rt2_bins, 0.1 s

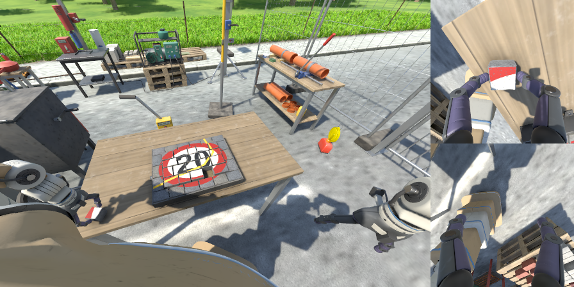R 307 -296 1007, 0 0 -100, -14 -99 0, 126, tips 0 -74 146, 0 74 147. L 99 578 844, 0 1 -100, 97 26 0, 47, tips 0 33 146, 0 -30 147. Base. Camera 89 29 1486, 64 24 -73, 35 -94 0

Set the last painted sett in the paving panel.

0 128 128 128 128 128 128 0 128 128 128 128 128 128 128 128 128 128 128 128 201 128 120 124 128 138 121 128 128 128
